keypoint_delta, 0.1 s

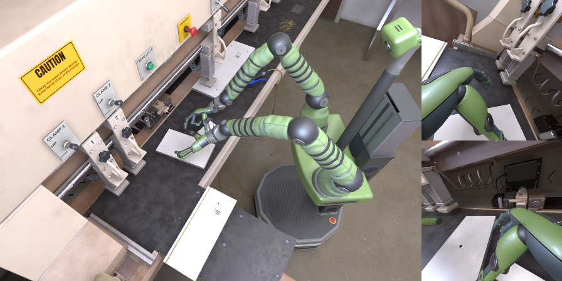R -99 1225 890, -30 74 -60, -91 -2 42, 79, tips 15 -24 142, 15 106 144, 6 34 81. L -147 1136 753, -67 59 45, 48 -12 87, 116, tips 15 25 142, 23 -107 144, 6 -106 144. Camera 1278, -1 83 56, 100 1 0

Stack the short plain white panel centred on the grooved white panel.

R500500500496500502504500498t500500500i500500500m500500500 L477542516511517497512518487t500500500i501499499m500499500
